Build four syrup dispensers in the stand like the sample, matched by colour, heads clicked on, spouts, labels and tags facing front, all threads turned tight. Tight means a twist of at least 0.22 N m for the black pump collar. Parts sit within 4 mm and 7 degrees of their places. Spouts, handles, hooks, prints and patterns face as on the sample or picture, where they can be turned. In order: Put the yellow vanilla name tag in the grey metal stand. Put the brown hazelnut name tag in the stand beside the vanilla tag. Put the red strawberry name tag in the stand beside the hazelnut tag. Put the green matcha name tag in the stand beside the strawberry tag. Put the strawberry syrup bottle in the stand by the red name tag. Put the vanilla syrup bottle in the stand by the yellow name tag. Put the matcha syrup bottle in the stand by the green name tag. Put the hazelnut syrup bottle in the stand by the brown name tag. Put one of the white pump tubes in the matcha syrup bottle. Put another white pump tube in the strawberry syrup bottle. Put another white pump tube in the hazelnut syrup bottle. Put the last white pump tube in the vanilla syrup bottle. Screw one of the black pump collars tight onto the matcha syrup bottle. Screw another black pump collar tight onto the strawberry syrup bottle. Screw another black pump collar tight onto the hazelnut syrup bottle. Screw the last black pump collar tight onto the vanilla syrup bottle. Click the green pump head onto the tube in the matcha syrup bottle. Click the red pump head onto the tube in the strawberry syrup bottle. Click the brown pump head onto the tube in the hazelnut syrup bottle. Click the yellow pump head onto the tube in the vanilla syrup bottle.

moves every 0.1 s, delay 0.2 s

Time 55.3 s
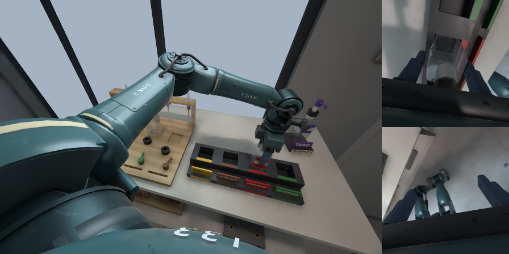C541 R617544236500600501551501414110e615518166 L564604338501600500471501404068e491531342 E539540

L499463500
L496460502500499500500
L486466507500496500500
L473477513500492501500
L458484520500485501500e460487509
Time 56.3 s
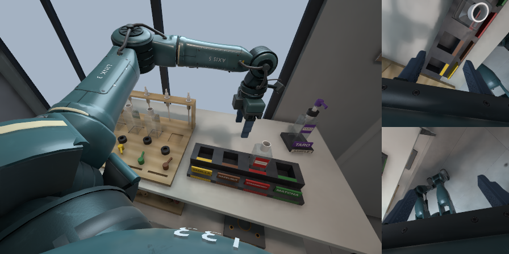C541 R617544236500600501551501414110e616518166 L538580351501600501508501400068e459519347 E539540

L443497527500475500500e450503492
L443498527500475500500
L443497527500474501500
L443497527500474501500
L443498527500475501500
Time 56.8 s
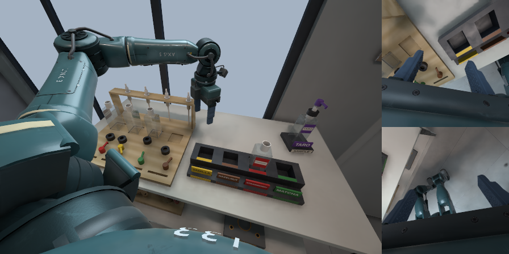C541 R617544236500600501551501414110e615518166 L506578366501600500553500415076e431522343 E539540

L444498527500475500500
L444499527500475500500
L444501527500476501500
L446505526500478501500
L451510524500482500500
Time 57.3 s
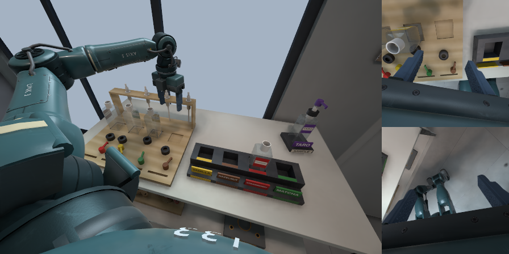C541 R617544236500600501551501414110e615518166 L475577381501600500587499450076e414529334 E539540

L466516516500489500500
L483518508
L494511503501499501500
L499503501
L501500500
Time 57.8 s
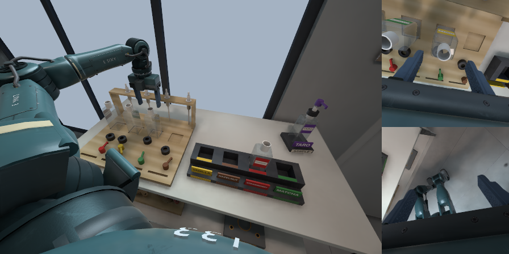C541 R617544236500600501551501414110e615518166 L456584390501600500596499472076e409533331 E539540

hold
L501502500
L501511500
L501522500
L500532500
